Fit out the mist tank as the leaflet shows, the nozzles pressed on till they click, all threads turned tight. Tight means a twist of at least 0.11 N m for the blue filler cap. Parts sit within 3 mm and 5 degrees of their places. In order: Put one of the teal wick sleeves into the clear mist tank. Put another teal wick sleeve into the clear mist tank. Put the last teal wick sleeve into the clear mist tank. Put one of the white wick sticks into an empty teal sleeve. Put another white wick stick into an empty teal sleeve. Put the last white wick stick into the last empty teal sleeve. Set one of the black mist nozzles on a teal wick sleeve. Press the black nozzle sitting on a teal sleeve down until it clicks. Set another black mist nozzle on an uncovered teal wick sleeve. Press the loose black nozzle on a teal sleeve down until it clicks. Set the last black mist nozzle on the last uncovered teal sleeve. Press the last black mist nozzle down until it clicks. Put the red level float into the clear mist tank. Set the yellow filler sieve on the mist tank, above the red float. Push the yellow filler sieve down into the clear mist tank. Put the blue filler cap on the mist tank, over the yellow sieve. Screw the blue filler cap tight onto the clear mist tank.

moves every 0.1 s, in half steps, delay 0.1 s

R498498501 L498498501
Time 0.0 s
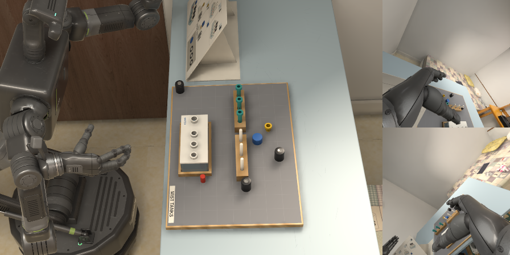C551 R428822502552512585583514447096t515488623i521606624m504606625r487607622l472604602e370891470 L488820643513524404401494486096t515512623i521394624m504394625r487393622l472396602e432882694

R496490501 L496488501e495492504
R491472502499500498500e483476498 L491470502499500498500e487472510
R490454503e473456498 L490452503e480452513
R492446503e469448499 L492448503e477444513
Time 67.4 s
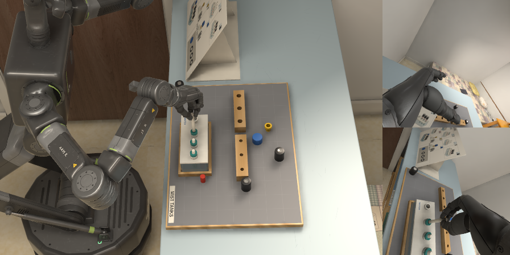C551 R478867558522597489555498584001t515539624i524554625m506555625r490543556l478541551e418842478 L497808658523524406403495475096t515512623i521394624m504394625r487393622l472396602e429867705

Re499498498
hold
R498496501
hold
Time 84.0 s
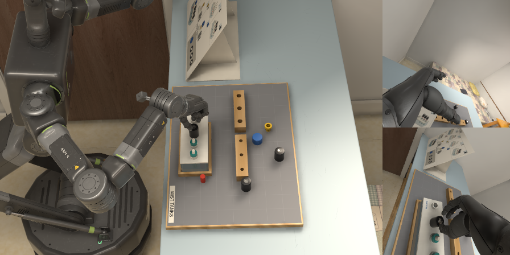C551 R479876558511599496547499588019t515530625i524564626m506564626r490540566l479539560e418846478 L497808658523524406403495475096t515512623i521394624m504394625r487393622l472396602e429867705

R500498500505500513500t500505500i500494500m500494500
R500500500505500509500i500497500m500498500
R500506500t500506498i500496498m500497498r500500499l500500499
R497514500t500502500i500499500m500499500r500499500l501500500
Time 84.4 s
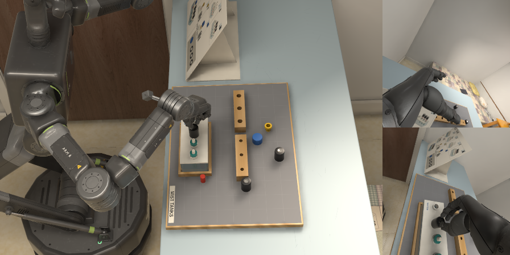C551 R479876558501600500547500588007t515535625i524557626m506557626r490540566l479539560e419846479 L497808658523524406403495475096t515512623i521394624m504394625r487393622l472396602e429867705

R497518500r500500501
R497520500r500500501
R499524498i500501500
R499530498
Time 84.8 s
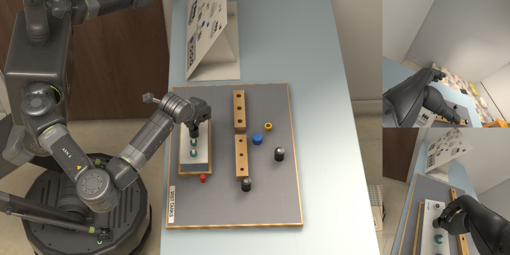C551 R479878558501600501547499588002t515538624i523555626m506555625r490540566l479539560e419847479 L496807658523524406403495475096t515512623i521394624m504394625r487393622l472396602e429867705

R499530498m501501500
hold
hold
R500522500
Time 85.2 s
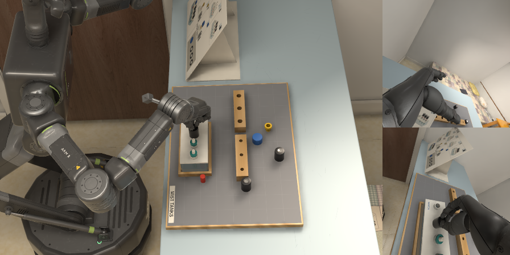C551 R479879558501600501547499588003t515538624i524556625m507556625r490540566l479539560e419847479 L496808658523524406403495475096t515512623i521394624m504394625r487393622l472396602e429867705

R500510500t499499500
R499496498e500490500
R503480498t499496500i500503500m500503501
R525474493495506494500t499490500i500510500m500508501
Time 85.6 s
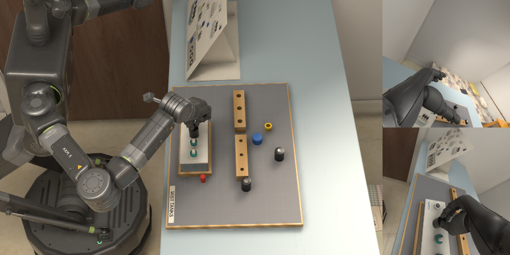C551 R479878558500600500547500588004t515538624i524556625m507556625r490540566l479539560e419847479 L497808658523524406403494475096t515512623i521394624m504394625r487393622l472396602e429867705

R553476489490510487500t500486500i500514500m500513500
R580490483488514484500t501484500i500516500m500516500
R600502478488516484500t501489500
R607512477488516484500
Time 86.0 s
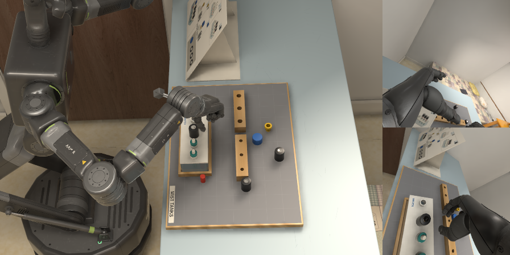C551 R492875555508599493554501584034t515522624i524572625m507571626r490540566l479539560e423845483 L496807658523524406403495475096t515512623i521394624m504394625r487393622l472396602e429867705

R608516476489514483500e541496539
R607518477488514481500
R606520476486514483500
R604524477488514484500
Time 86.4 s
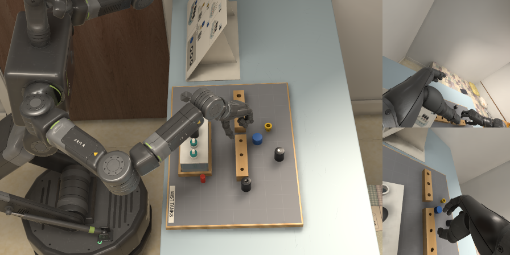C551 R515878551517597484563502578041t515519624i524575625m507575626r490540566l479539560e432844491 L497808658523524406403495475096t515512623i521394624m504394625r487393622l472396602e429867705

R606528476489514483500
R598532479490512485500
R585536482490510487500
R563534486
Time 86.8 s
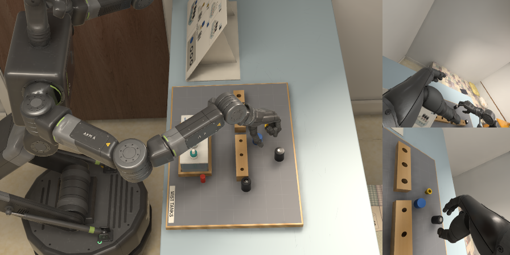C551 R537885546524594476569501572041t515519624i524575625m507575626r490540566l479539560e440847502 L497808658523524406403495475096t515512623i521394624m504394625r487393622l472396602e429867705

R537530492496502495500
R515516496
hold
hold
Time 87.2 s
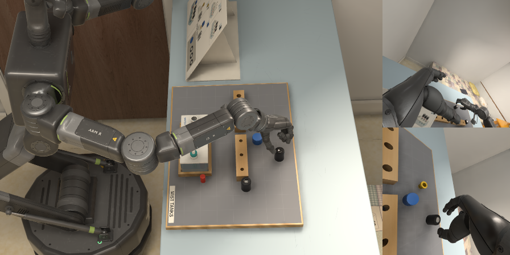C551 R544890545526593473571501571041t515519624i524575625m507575626r490540566l479539560e444849510 L497808658523524406403495475096t515512623i521394624m504394625r487393622l472396602e429867705

hold
hold
R497512500e501500502
R497524500
R497528500
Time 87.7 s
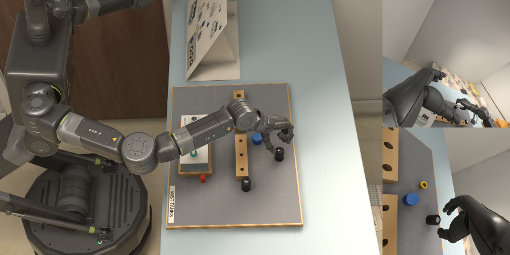C551 R544891545526593473571501571041t515519624i524575625m507575626r490540566l479539560e444849510 L497808658523524406403495475096t515512623i521394624m504394625r487393622l472396602e429867705

R497526500
R497524500
R498520501
R498512501
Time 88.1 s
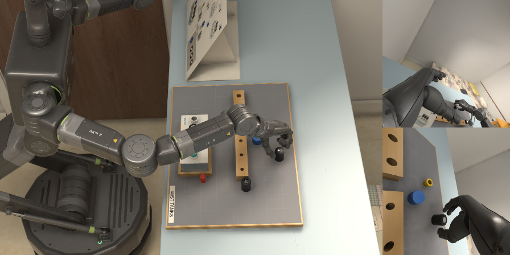C551 R544897545526593473571501571041t515519624i524575625m507575626r490540566l479539560e444852510 L497808658523524406403495475096t515512623i521394624m504394625r487393622l472396602e429867705

hold
hold
Rt500503500i500497500m499496500
Rt500506500i500495500m499494500
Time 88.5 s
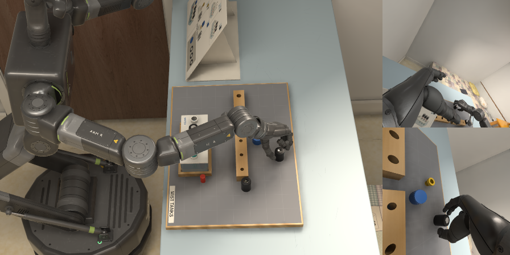C551 R544899545527592473571501571041t515519624i524575625m507575626r490540566l479539560e444853510 L497808658523524406403495475096t515512623i521394624m504394625r487393622l472396602e429867705

Ri500495500m500494500
Rt500505500i500495500m500494500
Rt500504500i500495500m500494500
Rt500504500i500495500m500494500
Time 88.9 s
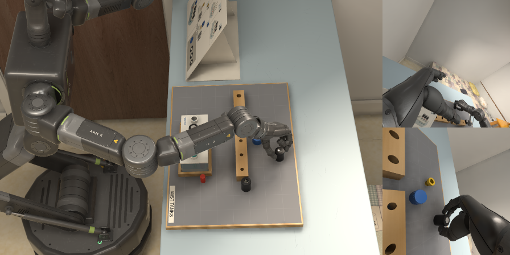C551 R544899545527593473571501571028t515525624i524569625m506567626r490540566l479539560e444853510 L497808658523524406403495475096t515512623i521394624m504394625r487393622l472396602e429867705

Rt500499500i500495500m500499499
Rt500503499i500499499m500498498
Rt500508498i500498499m500496498r500500498l500500499
Rt501514497i499497499m500495498r500500497l500500497
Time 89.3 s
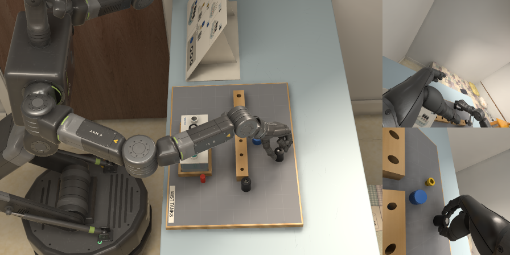C551 R544899545527593473571501571026t515524624i524566625m506565625r490540566l479539560e444853510 L497808658523524406403495475096t515512623i521394624m504394625r487393622l472396602e429867705

Ri499495499m500494499
Rm500494498r500500497l501500497
Rr500500497l501500497
hold
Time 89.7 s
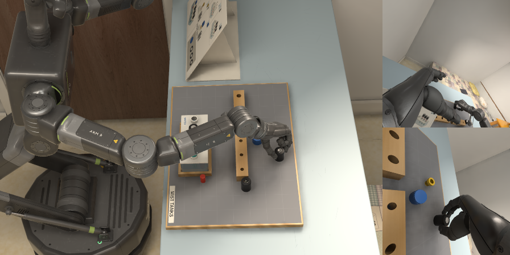C551 R544899545527593473571501571024t515526624i524567625m506565626r490540563l479539556e444853510 L497808658523524406403495475096t515512623i521394624m504394625r487393622l472396602e429867705

Rr500500497l500500498
Rr500500497l500500498
R497492500
R497480500r500501498l500501498
R484466500502504499500
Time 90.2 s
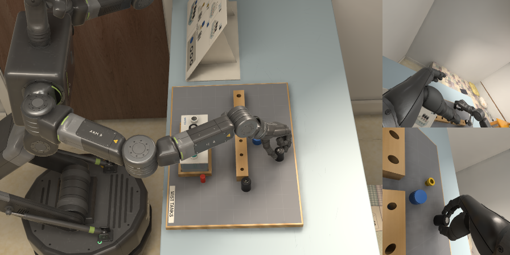C551 R544898545526593473571501571024t515526624i524566625m506565625r490540559l479539553e444853510 L497808658523524406403495475096t515512623i521394624m504394625r487393622l472396602e429867705

R458454502502508499500
R431448503502512499500r500501499l500501499
R410446505503516500500e460470435
R395452506501516502500
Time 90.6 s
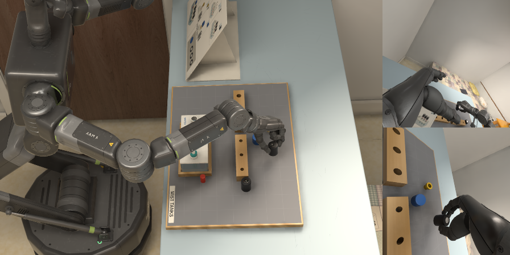C551 R537890545526593472574499567024t515526624i524566625m506565625r490541558l479540552e440849502 L497808658523524406403495475096t515512623i521394624m504394625r487393622l472396602e429867705

R391452507501516502500r499501499l500501499
R392458508502516503500
R392458508502516503500
R391460507501514502500r500501499e462476464
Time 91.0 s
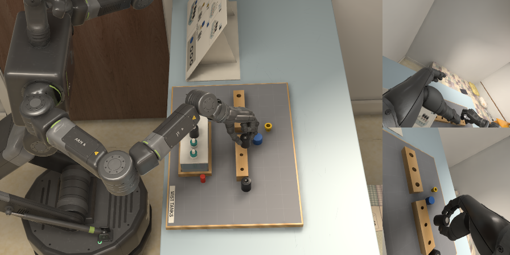C551 R515881546523593471581499558024t515526624i524566625m506565625r490542556l478542551e431844490 L496808658523524406403495475096t515512623i521394624m504394625r487393622l472396602e429867705

R389462508501514502500
R391468507502514503500
R395474508502514503500
R412486505501512502500
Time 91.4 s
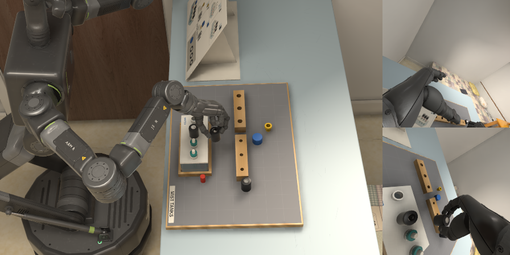C551 R492874547519593470587498550024t515526624i524566625m506565625r490543556l478542551e423840482 L496808658523524406403495475096t515512623i521394624m504394625r487393622l472396602e429867705

R437500504
R464506503
R484504502500502503500
hold
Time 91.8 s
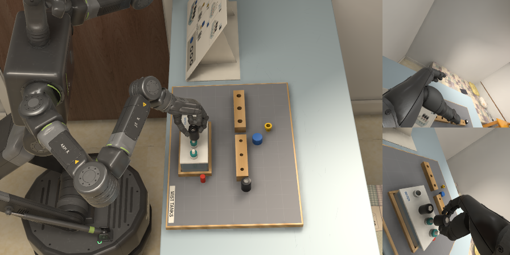C551 R479873548518594470589498545024t515526624i524566625m506565625r490543556l478542551e419840479 L497808658523524406403495475096t515512623i521394624m504394625r487393622l472396602e429867705

hold
hold
R497510500
R497522500
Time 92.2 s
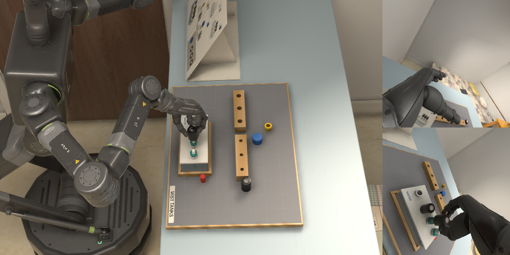C551 R478873548517594469590499544024t515526624i524566625m506565625r490543556l478542551e419840479 L497808658523524406403495475096t515512623i521394624m504394625r487393622l472396602e429867705

R499526498
R500522500
R500518500
R497518500
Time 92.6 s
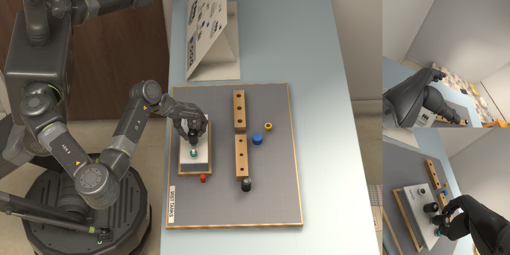C551 R479878548516594469590499544024t515526624i524566625m506565625r490543556l478542551e419842479 L497808658523524406403495475096t515512623i521394624m504394625r487393622l472396602e429867705

R497516500
R497516500e500500500
hold
hold
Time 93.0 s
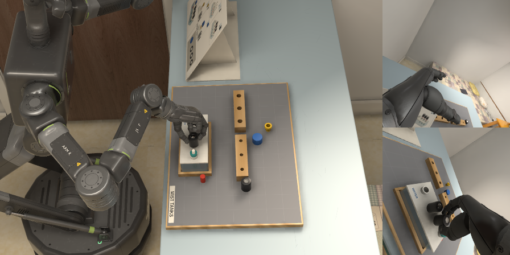C551 R478882548516594469590499544024t515526624i524566625m506565625r490543556l478542551e419843479 L497808658523524406403495475096t515512623i521394624m504394625r487393622l472396602e429867705

hold
R497498500
hold
Rt500506499i500497499m500497499
Rt499500500i500499500m500499500
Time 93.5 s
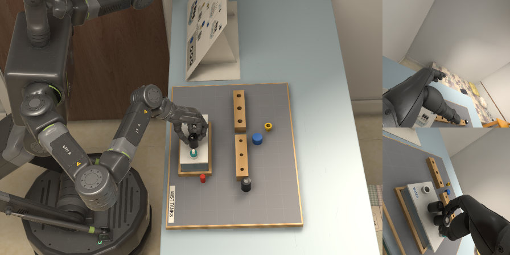C551 R478882548517594469590499544024t515526624i524566625m506565625r490543556l478542551e418843479 L497808658523524406403495475096t515512623i521394624m504394625r487393622l472396602e429867705

Rt500499500i500501500m500501500
Rt500499500i500502500m500502500
Rt500498500i500503500m500503500
Rt500498500i500503500m500503500
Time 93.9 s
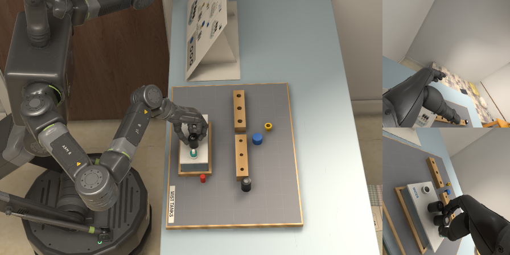C551 R478882548517594469590499544028t515524625i524568625m507566626r490543556l478542551e419843479 L497808658523524406403495475096t515512623i521394624m504394625r487393622l472396602e429867705

Rt500497500i500503500m500504500r500500501
Rt500498500m500504500r500500503l500498504
Rt500499500r500499503l500499503
Ri500501500r500498506l501498506
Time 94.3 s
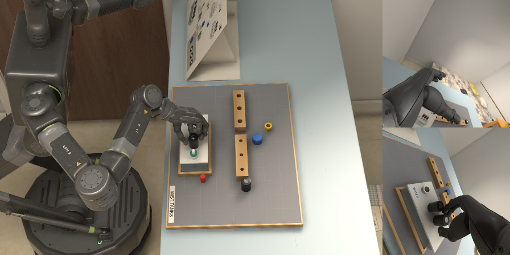C551 R478882548516594469590499544034t515522624i524571625m507571626r490542557l478541551e419843479 L497808658523524406403495475096t515512623i521394624m504394625r487393622l472396602e429867705

R500492500r500499504l501499502
R500482500r500500504l500500502
R497472500r500500503l500500502
R497466500r500500502
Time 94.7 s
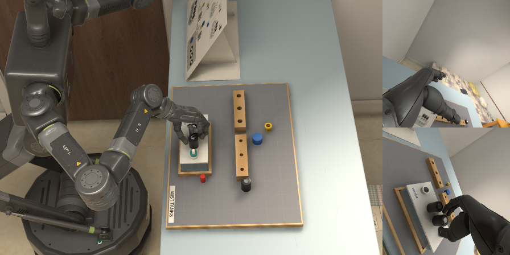C551 R479881548517594469590499544035t515522624i524572625m507572626r490541562l478540556e419843479 L497808658523524406403495475096t515512623i521394624m504394625r487393622l472396602e429867705

R499472498505500503500t500506500i500495500m500494500r500499503l501499503
R500482497515500509500
R499494496523500513500i500495500m500494500
R501498494528500513500t500505500i500495500m500494500
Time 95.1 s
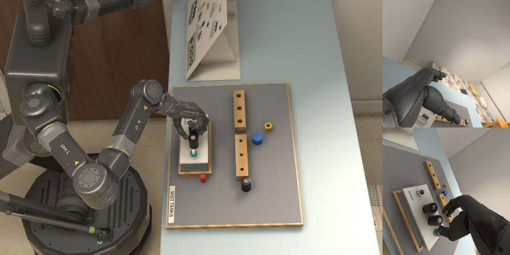C551 R479876548514595474590499544028t515526625i524568625m507568626r490540566l479539559e418841478 L497808658523524406403495475096t515512623i521394624m504394625r487393622l472396602e429867705

R501498494528498513500t500504500i500495500m500494500
R501498494527500512500t500504500i500495500m500494500
R500498497521500511500t500504500i500495500m500494500
R499498498516500508500t500505500i500495500m500495500
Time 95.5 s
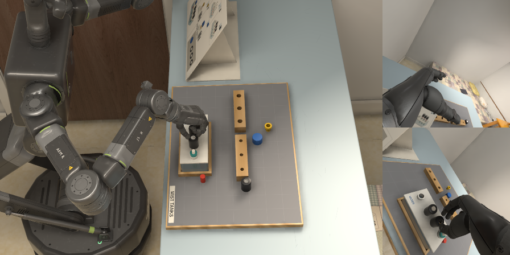C551 R479876548504600493590500544016t515531625i524563625m507561626r490540566l479539559e413843475 L497808658523524406403495475096t515512623i521394624m504394625r487393622l472396602e429867705

R499504498508500504500t500505500i500494500
R497512500t500503500i500498500
R498518501t500505498i499497499m500497498r500500499
R498520501t500502500i500499500m500500499r499500500
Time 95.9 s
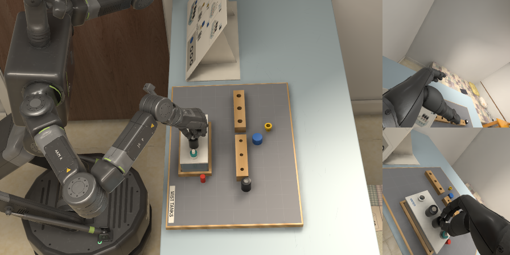C551 R479877548500600500590500544006t515536625i524557626m507556626r490540566l479539559e411844474 L497808658523524406403495475096t515512623i521394624m504394625r487393622l472396602e429867705

R497520500m500501500r499500500
R497528500t500502500i500499500m499500500
R499532498t500506498i499497499m499497499r500500498l500501499
Rt501510496i499495498m500495498r501500497l501500497
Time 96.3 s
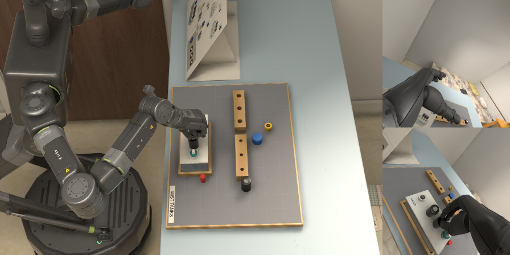C551 R479879548501600500590499544003t515538624i524555625m506555625r489540566l479539559e411845474 L496807658523524406403495475096t515512623i521394624m504394625r487393622l472396602e429867705

Rt501509497
Rt501510497m500498499r500500497l501501497
R498530497r500500497l501500497
hold
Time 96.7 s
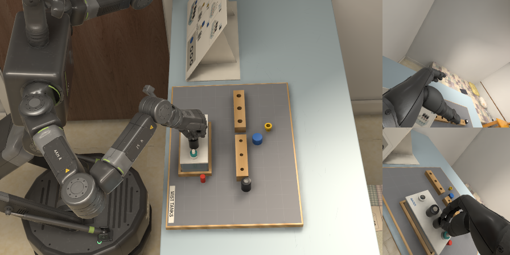C551 R479879548502600500590498544001t515538624i524555625m506551623r490540563l479539556e411845474 L496808658523524406403495475096t515512623i521394624m504394625r487393622l472396602e429867705

R498522497r500500497l500500498
R499512498
R499496498r500501497l500501498
R500482497r500500498e500484500
